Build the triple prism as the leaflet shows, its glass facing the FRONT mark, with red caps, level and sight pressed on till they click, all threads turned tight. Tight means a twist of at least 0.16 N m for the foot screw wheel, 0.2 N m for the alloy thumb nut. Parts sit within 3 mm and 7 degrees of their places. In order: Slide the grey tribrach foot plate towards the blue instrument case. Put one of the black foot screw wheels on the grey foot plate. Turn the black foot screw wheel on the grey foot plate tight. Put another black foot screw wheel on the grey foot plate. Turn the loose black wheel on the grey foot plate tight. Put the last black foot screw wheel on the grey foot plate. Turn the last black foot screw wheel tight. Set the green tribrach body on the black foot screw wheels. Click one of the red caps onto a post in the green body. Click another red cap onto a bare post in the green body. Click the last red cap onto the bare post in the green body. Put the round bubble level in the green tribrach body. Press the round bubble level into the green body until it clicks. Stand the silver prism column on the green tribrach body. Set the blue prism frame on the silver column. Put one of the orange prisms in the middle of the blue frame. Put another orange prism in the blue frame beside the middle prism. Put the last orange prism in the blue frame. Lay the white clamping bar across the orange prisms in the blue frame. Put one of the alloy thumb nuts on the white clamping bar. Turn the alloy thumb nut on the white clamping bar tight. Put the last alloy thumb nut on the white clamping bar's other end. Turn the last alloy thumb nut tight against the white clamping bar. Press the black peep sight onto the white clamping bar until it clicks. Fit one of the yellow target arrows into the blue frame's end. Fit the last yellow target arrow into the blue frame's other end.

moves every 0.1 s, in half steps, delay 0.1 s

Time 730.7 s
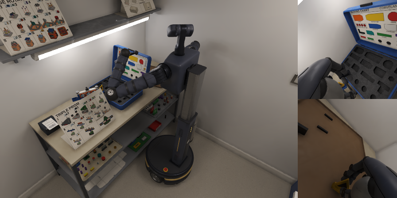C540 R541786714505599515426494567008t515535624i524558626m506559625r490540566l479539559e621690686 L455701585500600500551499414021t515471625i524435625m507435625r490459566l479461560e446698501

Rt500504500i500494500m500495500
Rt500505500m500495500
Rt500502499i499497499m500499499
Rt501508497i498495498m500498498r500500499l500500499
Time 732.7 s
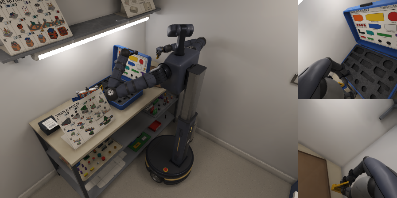C540 R534726716489591539446462575000t514538625i523550625m506554625r490541557l478542551e632677683 L455701585500600500551499414021t515471625i524435625m507435625r490459566l479461560e446698501

R479404506519508508500
R477394508523510510500
R475386507525510513500
R477386506525512515500
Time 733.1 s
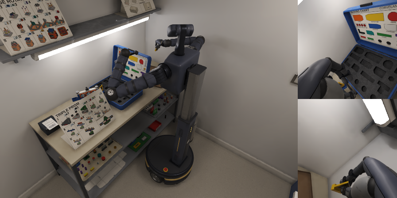C540 R529704718486584553454447571000t514538624i524550625m506554625r490543556l478542551e627675685 L455701585500600500551499414021t515471625i524435625m507435625r490459566l479461560e446698501

R479394504525512515500
R484418502521510510500e471484511 Le500498500
R490446501513506507500
R496472500508504505500
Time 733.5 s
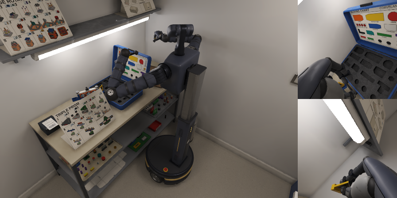C540 R525684720483573567465433565000t514538624i524550625m506554625r490543556l478542550e621673688 L455701585500600500551499414021t515471625i524435625m507435625r490459566l479461560e446698501

hold
hold
hold
hold
